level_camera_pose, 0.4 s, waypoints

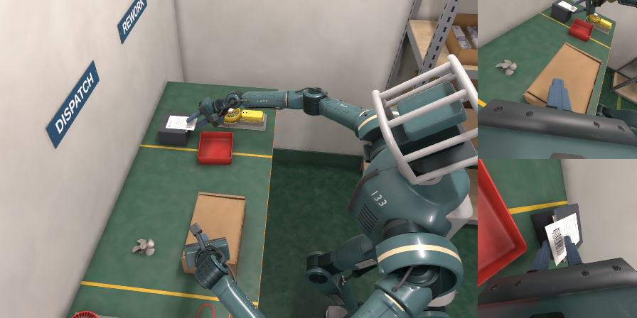R -188 1042 1205, -83 56 0, -56 -82 6, 28. L -103 961 614, -18 57 80, 98 -1 22, 0. Base. Camera 1120, 0 72 69, 100 0 0
R453760551417556500444418506028 L474740404482557580598499522000 B500500500

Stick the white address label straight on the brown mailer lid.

R453757551417556500444417506012 L474740404481557580597500522000
